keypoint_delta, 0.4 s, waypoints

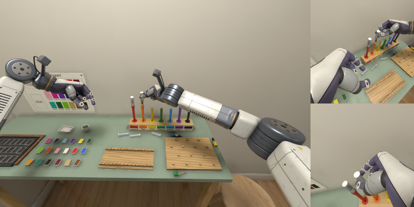R -64 335 591, -82 51 27, 32 1 95, 5, tips 15 32 124, 16 61 125, 7 44 66, -10 41 59, -21 41 53. L -273 296 449, 56 78 -26, -32 -9 -94, 13, tips 15 -27 124, 15 -66 126, 6 -43 74, -10 -40 66, -21 -39 60. Base. Camera 558, 0 55 84, 100 0 0

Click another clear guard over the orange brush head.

R500518500502501504498501494t500505499i501495499m500500500r500501500l500500501 L500500500498500496501501504t500501500i500500500m500500500r500500500l500500500 B500500500
